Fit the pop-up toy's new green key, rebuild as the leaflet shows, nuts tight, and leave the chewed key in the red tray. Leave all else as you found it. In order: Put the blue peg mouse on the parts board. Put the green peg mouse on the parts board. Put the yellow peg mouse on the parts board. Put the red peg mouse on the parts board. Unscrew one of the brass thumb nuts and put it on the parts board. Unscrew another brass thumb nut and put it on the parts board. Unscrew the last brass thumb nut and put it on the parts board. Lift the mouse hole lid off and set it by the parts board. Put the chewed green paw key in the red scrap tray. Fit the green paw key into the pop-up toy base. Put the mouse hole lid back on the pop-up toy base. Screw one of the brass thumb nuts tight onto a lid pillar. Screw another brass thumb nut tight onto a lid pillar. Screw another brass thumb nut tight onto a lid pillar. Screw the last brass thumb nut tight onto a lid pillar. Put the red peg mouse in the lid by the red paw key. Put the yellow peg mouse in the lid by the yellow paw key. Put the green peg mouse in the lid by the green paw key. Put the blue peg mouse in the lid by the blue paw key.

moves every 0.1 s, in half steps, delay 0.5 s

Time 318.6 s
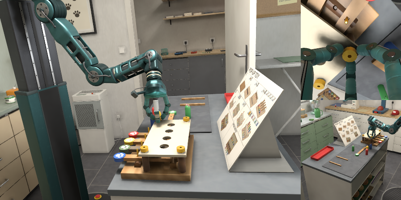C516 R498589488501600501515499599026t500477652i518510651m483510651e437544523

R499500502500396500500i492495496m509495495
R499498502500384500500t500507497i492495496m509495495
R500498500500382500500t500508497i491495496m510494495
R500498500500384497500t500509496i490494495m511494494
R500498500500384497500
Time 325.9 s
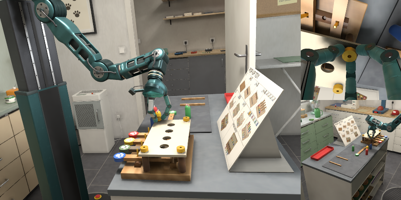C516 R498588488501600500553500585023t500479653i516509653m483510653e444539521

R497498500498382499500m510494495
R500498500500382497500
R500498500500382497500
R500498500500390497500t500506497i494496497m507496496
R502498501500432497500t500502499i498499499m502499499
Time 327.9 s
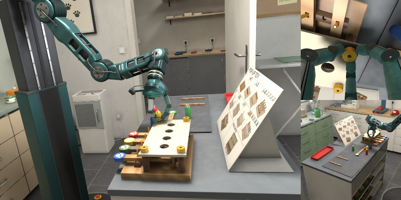C516 R498588488501600500553500585023t500479652i517510652m483510653e444539521

R498498499498384499500t500509496i491495495
R500498500500384497500m511493494
R500498500500384497500i491494495
R500498500500390497500t500507497i493496496m508495496
R502498501500430497500t500502499i498498499m503498499
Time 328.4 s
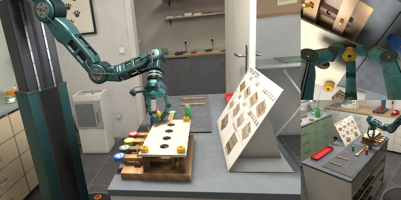C516 R498588488500600501515499599020t500480652i515508652m485509652e438543522

R502498501500482497500t500499500i501500500m499500500
R502498501500542500500m499501500
R502498501500588500500t500498500i501501500m498501500
R502500501500610500500t500498500i502501500m498501500
R500500500500614500500t500498500i502501500m498501500
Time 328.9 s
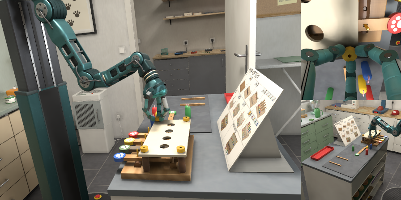C516 R498588487499600500423499563019t500480652i515508651m485509652e426550522

R500500500499616502500t500498500m498501500
R501500498499616502500t500502500i499499500m502499500
R501500498499616502500t500504500i497498500m504498500
R500498500499608502500
R500498500500570503500t500504500m501500500
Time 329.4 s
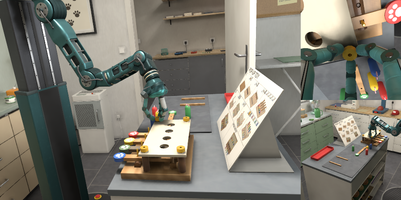C516 R498588488500600501454499589025t500477652i517510652m483510652e429548523

R498498499502520501500t500501500m503498499
R498500499501458498500t500504498i495497497m507496496
R497500500500410500500t500506497i492495496m511494495
R497500500500388500500t500506497
R500498500500384500500t500507497i491495496m511494495
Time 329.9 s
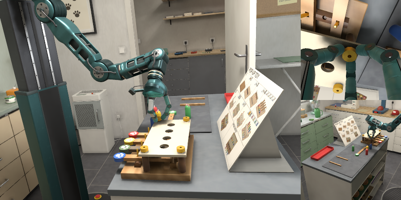C516 R498588488501600500552500585023t500479652i516509652m483510653e444539521

R498498499498384499500t500508496i490494495m511494494
R500498500498384499500t500509496m511494494
R500498500500384497500
R500498500500390497500t500507498i492496496m509495496
R500498500500430497500t500502499i497498499m503498499
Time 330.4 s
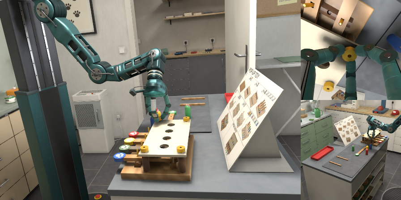C516 R498588488500600501525499597020t500480652i515508652m484509652e438543523

R502498501500482497500t500499500i501500500m499500500
R502498501500542500500m499501500
R502500501500588500500t500498500i501501500m498501500
R502500501500612500500t500498500i502501500m498501500
R500500500500616500500t500497500i502501500m498501500
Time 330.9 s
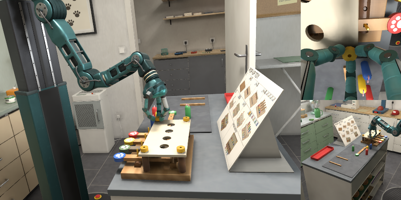C516 R498588488499600500422499563019t500480652i514508652m485508652e426550522

R500500500499616502500t500498499i502501499
R501500498499616502500t500502500i498499500m503498500
R501500498500616503500t500504501i497498501
R500498500502608501500t500503501
R498498499499570502500t500505500i498499500m501500499
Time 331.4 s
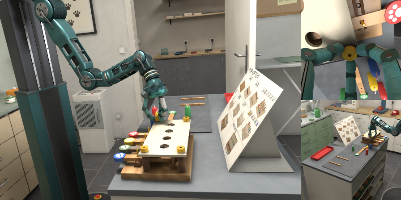C516 R498588488500600501454500589025t500477652i517510652m483510653e429548523

Rt500502499i498499499m503498498
Rt500505497i493496496m508495496
Rt500506497i490495495m512493495
R500500500500492500500t500507497i490494495m513493494
R500500500503454500500t500508497i490494494m514492493
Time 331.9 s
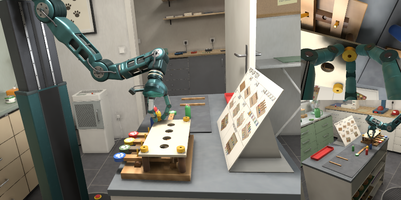C516 R498588488501600500552499585023t500478653i516509653m483510653e444539521

R500502500503412500500i488494494m514492493
R500502500500390500500t500506498i492496496m509495495
R499500502498386499500i491495496m511494495
R500502500500386497500t500508497i490495495m512493494
R500502500500386497500t500509496i489494494m513493493
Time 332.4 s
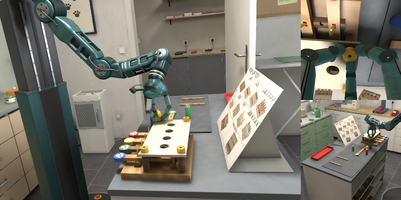C516 R498588488500600500561500580020t500480652i514508652m484509653e446538520

R500500500498386499500
R500500500498394499500
R503496500501432498500
R502494501501474498500
R502494501t500507497i491495495m511494494
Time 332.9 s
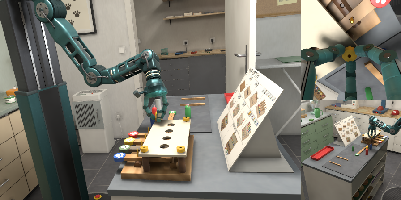C516 R498588488500600501474499596019t500480652i514508652m485509652e433547523

R502498501500500500500t500508497i489494495m512493494
R502498501t500509496i489494494m513493493
hold
R503492503
R506460508498502496500
